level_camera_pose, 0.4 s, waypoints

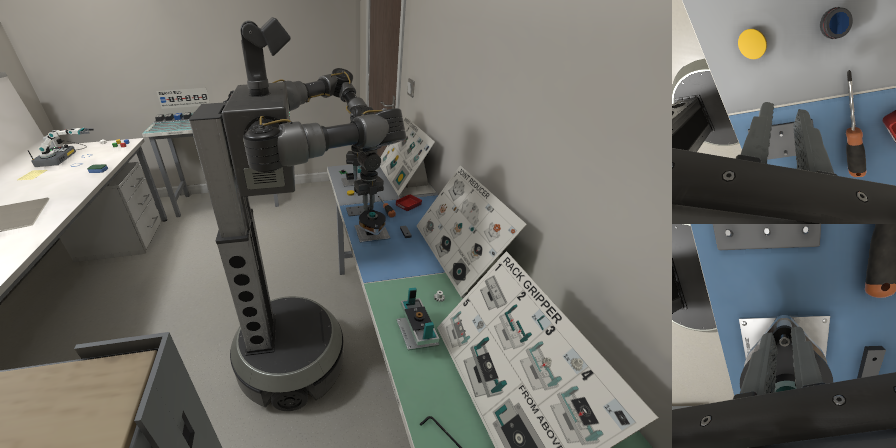R 108 730 1237, 0 100 0, 94 0 34, 16. L 82 702 1460, 0 100 0, 97 0 -26, 22. Base. Camera 818, -2 55 84, 100 4 0
R527682559500600500594500534016 L521675615500600500597500474022 B500500500

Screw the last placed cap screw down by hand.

R527682559500600500529500596016 L520675615500600500596500474022
